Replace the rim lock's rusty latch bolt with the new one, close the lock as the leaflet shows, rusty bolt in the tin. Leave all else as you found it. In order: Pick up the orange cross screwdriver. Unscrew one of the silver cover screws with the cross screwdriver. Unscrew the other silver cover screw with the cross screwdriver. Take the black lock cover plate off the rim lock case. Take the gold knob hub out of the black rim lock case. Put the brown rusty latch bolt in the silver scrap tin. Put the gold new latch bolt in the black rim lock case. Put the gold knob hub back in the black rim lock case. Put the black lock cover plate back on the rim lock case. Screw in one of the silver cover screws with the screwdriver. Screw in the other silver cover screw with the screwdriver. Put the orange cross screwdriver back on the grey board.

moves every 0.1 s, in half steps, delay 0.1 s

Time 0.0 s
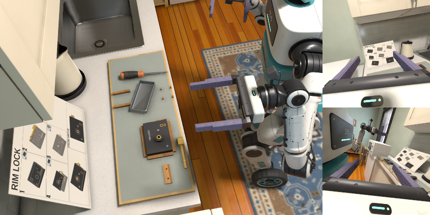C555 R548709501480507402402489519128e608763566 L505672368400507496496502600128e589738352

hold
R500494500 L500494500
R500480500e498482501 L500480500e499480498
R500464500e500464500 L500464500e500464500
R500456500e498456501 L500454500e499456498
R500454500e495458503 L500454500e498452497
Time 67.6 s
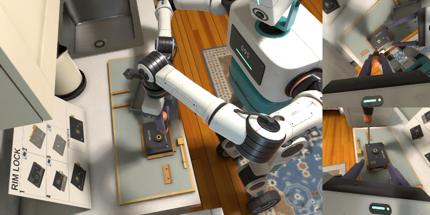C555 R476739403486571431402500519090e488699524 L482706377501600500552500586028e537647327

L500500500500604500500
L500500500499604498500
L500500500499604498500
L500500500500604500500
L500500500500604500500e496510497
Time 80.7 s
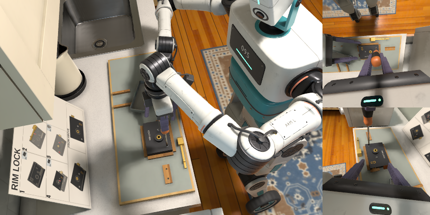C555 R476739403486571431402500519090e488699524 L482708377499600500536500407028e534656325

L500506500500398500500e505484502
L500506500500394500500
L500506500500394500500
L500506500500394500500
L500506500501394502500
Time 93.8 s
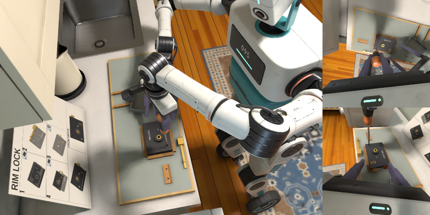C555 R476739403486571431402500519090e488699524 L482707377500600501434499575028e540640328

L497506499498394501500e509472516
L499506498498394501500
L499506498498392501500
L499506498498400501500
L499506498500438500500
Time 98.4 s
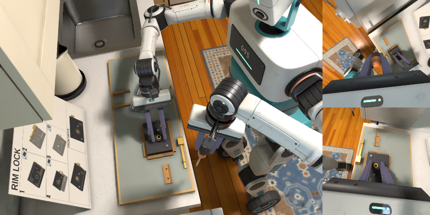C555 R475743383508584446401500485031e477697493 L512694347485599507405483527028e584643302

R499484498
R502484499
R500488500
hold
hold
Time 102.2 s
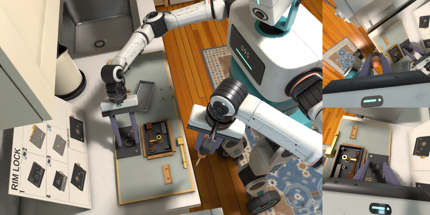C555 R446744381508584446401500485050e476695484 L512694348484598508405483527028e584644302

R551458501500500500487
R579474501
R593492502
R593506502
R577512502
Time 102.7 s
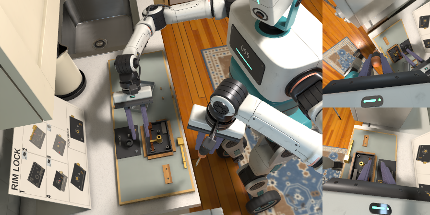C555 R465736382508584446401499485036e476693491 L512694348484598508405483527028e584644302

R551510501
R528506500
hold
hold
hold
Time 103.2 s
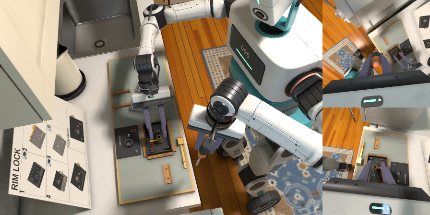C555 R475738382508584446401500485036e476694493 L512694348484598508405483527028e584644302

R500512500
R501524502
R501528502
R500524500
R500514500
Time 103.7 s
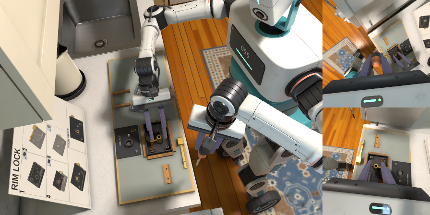C555 R475743383508584446401500485036e477697493 L512694348484598508405483527028e584644302

hold
hold
R500500500500500500464
hold
hold
hold
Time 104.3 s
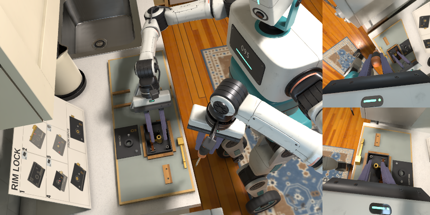C555 R475744383508584446401500485017e477697493 L512694348484598508405483527028e584644302

hold
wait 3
R500484500
R500468504
R500460525
R501460547
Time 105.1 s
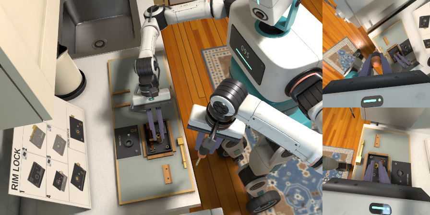C555 R475739384508584446401500485016e476695495 L512694347484598508405483527028e584644302

R502474572
R504492588e520488585
R504506592
R504512588
R503518567
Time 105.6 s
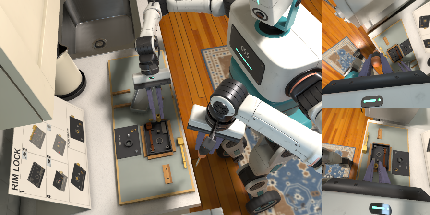C555 R475736405508583445401500485016e483693517 L512694348484598508405483527028e584644302

R501518543
R502512520
R501504506
hold
hold
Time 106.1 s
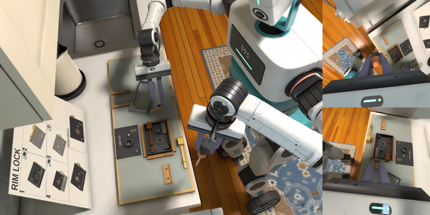C555 R476739414508584446401500485016e486693523 L512694347484598508405483527028e584644302

R500506500
R500512500
R500520500
R498526501
R498522501
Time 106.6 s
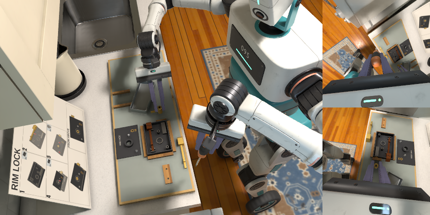C555 R476743414509584446401500485016e486695523 L512694348484598508405483527028e584644302

R500514500500500500520
hold
hold
hold
hold
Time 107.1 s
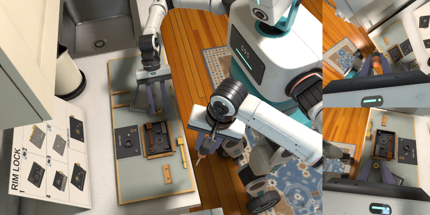C555 R476745414508584446401500485036e486696523 L512694348484598508405483527028e584644302

R500500500
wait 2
R500490500
R499478498
R494466485503500501500
R487460468505500502494
R478472446510500501500
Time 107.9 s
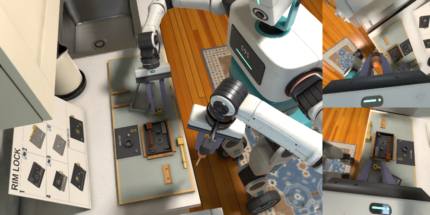C555 R475739411508584447401500485036e483693518 L512694348484598508405483527028e584644302

R473490428513500502500
R470506423515500503500
R470518427514500504500
R477520444510500501500
R486520467506502503500
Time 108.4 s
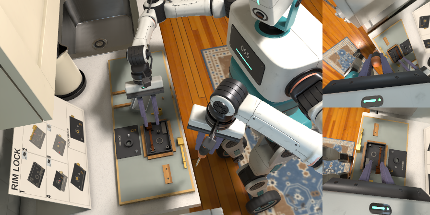C555 R468739392507590458401501484030e475691492 L512694347484598508405483527028e584644302

R494512485
hold
R500502500500500500500
hold
hold
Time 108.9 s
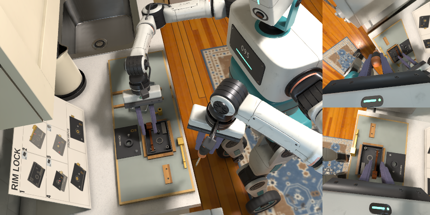C555 R466741389506591460401500485030e475691489 L512694348484598508405483527028e584644302

R500502500500500500491
R500502500500500500482
R500504500
R500508500
R500520500
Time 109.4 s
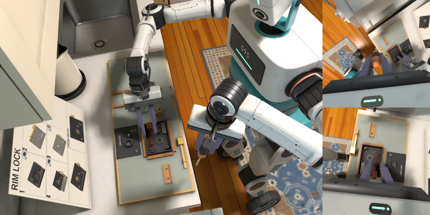C555 R466742389506592460401500485012e475691489 L512694348484598508405483527028e584644302

R500530500
R500528500
R498520501
R498512501
R500504500
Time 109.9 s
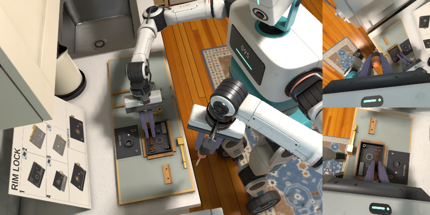C555 R466748389506591460401500485012e476694490 L512694348484598508405483527028e584644302

hold
R500500500500500500488
hold
hold
hold
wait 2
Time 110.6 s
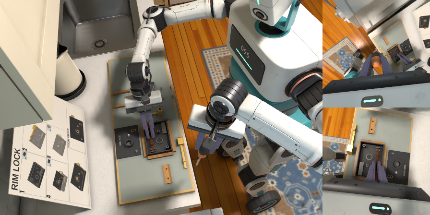C555 R466749389506591460401500485007e476694490 L512694348484598508405483527028e584644302

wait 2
R500488500
R500474500
R500462500
R500454504
R494456531500506500500
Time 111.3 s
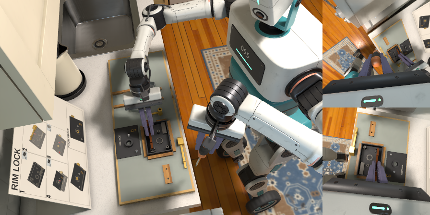C555 R466741390506591460401500485007e475691490 L512694347484598508405483527028e584644302

R489462561500514500500
R485474587500518500500
R481486600502522499500e521484594
R481498605502522499500
R480504603502522499500
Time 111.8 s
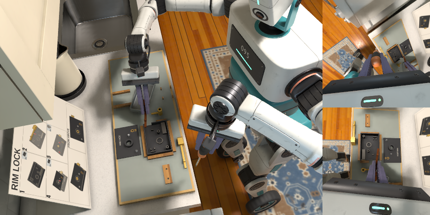C555 R462735413498591459400499503007e480687512 L512695348484598508405483527028e584644302

R482514602501522497500
R483522597502522499500
R488526576500518500500
R490524552500512500500
R494514526502506499500
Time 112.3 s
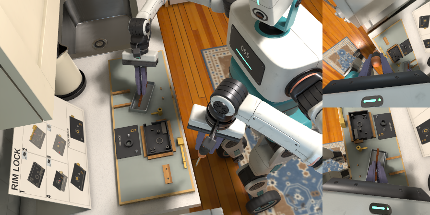C555 R457741436492591460402500521007e491688532 L512694348484598508405483527028e584644302

hold
hold
hold
R500506500
R500516500
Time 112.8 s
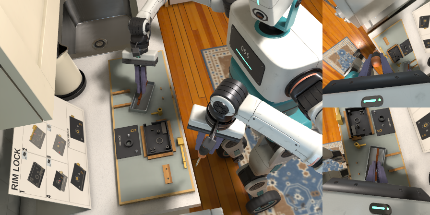C555 R457742437492592461402500521007e491688532 L512694348484598508405483527028e584644302

R500526500
R500530500
R500524500
R500514500500500500517
R500506500
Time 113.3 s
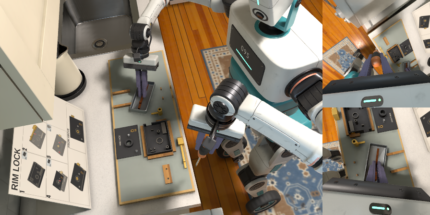C555 R457748437492592461402500521007e492690532 L512694348484598508405483527028e584644302

hold
hold
R501500502500500500500
hold
R500500500
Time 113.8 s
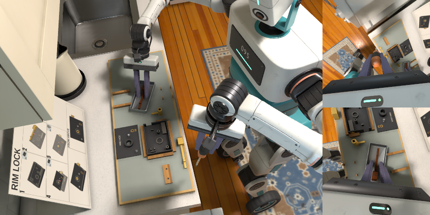C555 R457748437492592461402500521024e492690533 L512694348484598508405483527028e584644302

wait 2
R500486500
R502472499
R505458493
R512450480500496500500
R528460452500492500500
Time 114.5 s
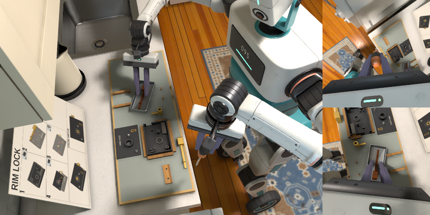C555 R458741436492591461402500521024e490688531 L512694348484598508405483527028e584644302

R541478426500490500500e462492445
R549488415500488500500
R552492413500486500506
R551496411500486500500
R551498411500486500500
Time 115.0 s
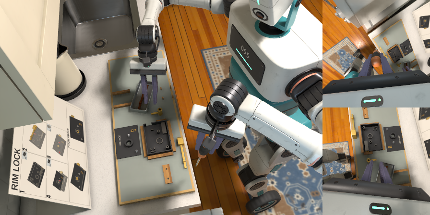C555 R470736415496592460400500510024e480688512 L512694348484598508405483527028e584644302

R551500411500486500500
R551502411498486501500
R552504413497488499500
R552508413497488499500
R550516414498486501500
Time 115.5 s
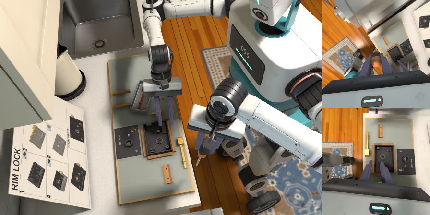C555 R485737390502592460400500497030e475689488 L512694348484598508405483527028e584644302

R548522418498486501500
R538522437498490501500e504502438
R526516456498494501500e504500459
R512508477497496499500
R504504495
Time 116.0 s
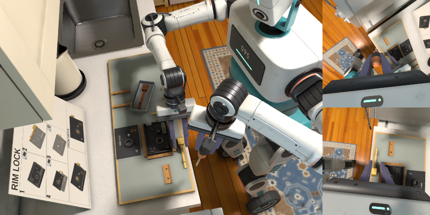C555 R495742372505592460401500487030e476691472 L512694347484598508405483527028e584644302

hold
R500500500500500500500
hold
R500500500500500500492
R500500500
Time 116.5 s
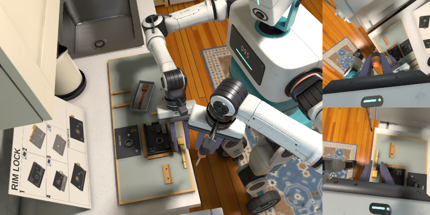C555 R496742372505591460401500487030e476691472 L512694347484598508405483527028e584644302

R499502498500500500482
R500506496
R500510496
R501520497
R502528499
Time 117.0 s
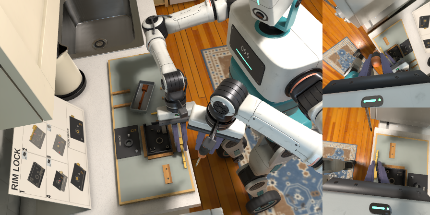C555 R496745371505591460401500487012e476692472 L512694348484598508405483527028e584644302

R500526500
R500520500
hold
hold
hold
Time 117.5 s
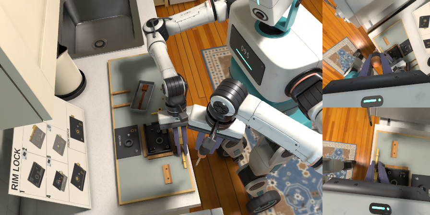C555 R496749371505591460401500487012e476694472 L512694348484598508405483527028e584644302

R501500502500502500488
hold
hold
hold
hold
hold
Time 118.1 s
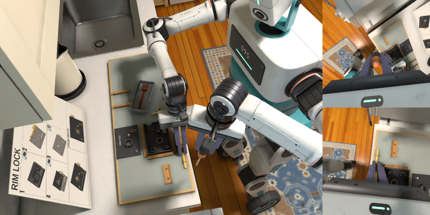C555 R496749372505591460401500487007e476694472 L512694348484598508405483527028e584644302

hold
hold
R500488500
R498474501
R494458501
R488448507
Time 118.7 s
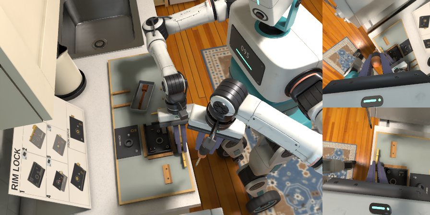C555 R495744372505591460401500488007e476692472 L512694348484598508405483527028e584644302

R464456522500498500500
R442470535
R427486546
R422496549500498500500
R422510549
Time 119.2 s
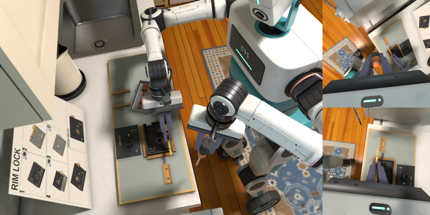C555 R479737382506591459401500486007e475689483 L512694348484598508405483527028e584644302

R429520545
R445526533
R464526522500498500500
R484518512
R495506503501500502500
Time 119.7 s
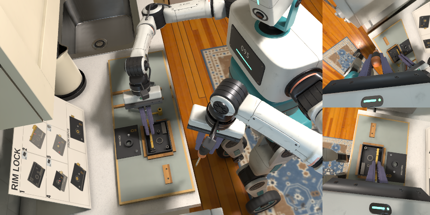C555 R466743390507591459401501485007e475692490 L512694348484598508405483527028e584644302

hold
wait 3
R502500499
R502502499
R500508500
R500510500
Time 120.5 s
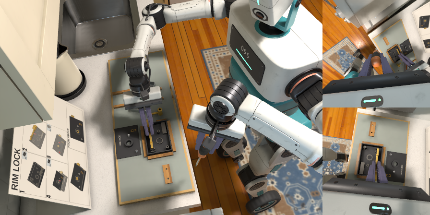C555 R466744389506591460401500485007e475692490 L512694348484598508405483527028e584644302

R500506500
hold
hold
R500508500
R500514500
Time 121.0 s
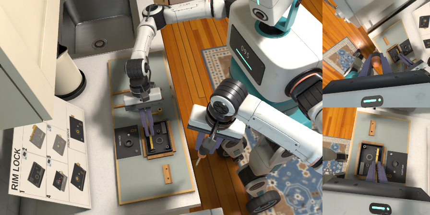C555 R466745389506591460401500485007e475693490 L512694348484598508405483527028e584644302

hold
hold
R501500502
hold
R500502500
R499506498
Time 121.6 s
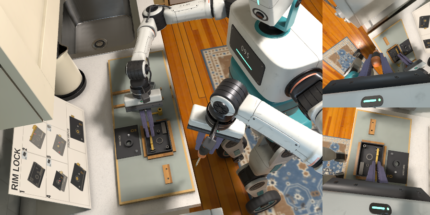C555 R466747389506591460401500485007e476693490 L512694348484598508405483527028e584644302

R501510497
R501508497
R500502500
hold
hold
R500502500500500500510
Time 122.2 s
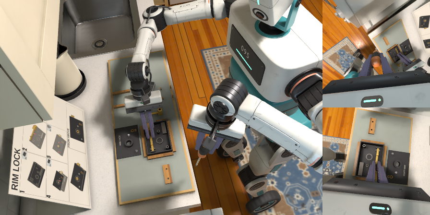C555 R466748389506591460401500485007e476694490 L512694348484598508405483527028e584644302

R500502500500500500505
hold
hold
hold
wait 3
R500486500
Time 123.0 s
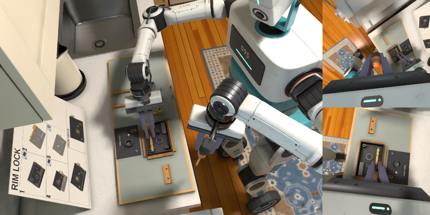C555 R466749389506591460401500485012e476694490 L512694348484598508405483527028e584644302

R500470500500500500506
R503456505
R507448517497500499540
R516454541492500498540
R527472568487500498540
